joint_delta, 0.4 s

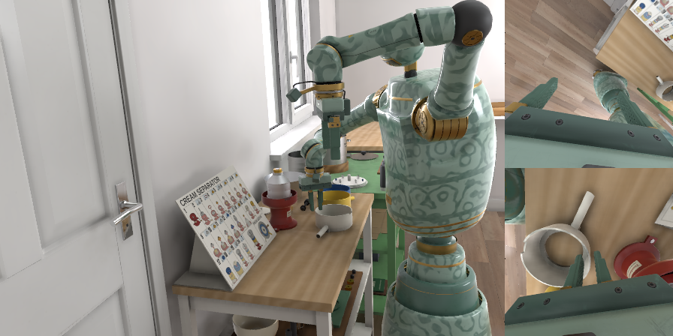R joints 61 52 -79 125 -153 106 118, 366 -203 83, 0 0 -100, 98 17 0, 20. L joints 8 138 5 111 164 -91 45, 390 380 424, 0 0 -100, 0 -100 0, 110. Torso joints 288. Base. Camera 554 1473 662, 2 -97 -24, -100 0 -8

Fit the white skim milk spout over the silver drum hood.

R464492494466483458503500 B500500500
